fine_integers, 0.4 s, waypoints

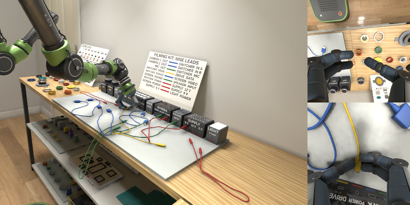R 593 -88 12, 0 0 -100, -48 88 0, 8, tips 0 -15 129, 12 10 130, -12 10 130. L 371 370 230, 0 0 -100, 18 98 0, 20, tips 0 19 130, 12 -18 131, -12 -18 131. Base. Camera -92 -966 447, 67 66 -33, 72 -69 7
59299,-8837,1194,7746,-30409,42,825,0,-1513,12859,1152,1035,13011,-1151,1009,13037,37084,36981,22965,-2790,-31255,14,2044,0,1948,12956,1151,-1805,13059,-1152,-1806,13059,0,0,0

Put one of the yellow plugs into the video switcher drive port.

59256,-8765,3648,7737,-30394,15,463,0,-1313,12859,1152,854,12933,-1152,846,12934,37085,37014,22958,-2789,-31257,15,2068,0,1958,12905,1152,-1824,13010,-1151,-1824,13010,0,-5,-2
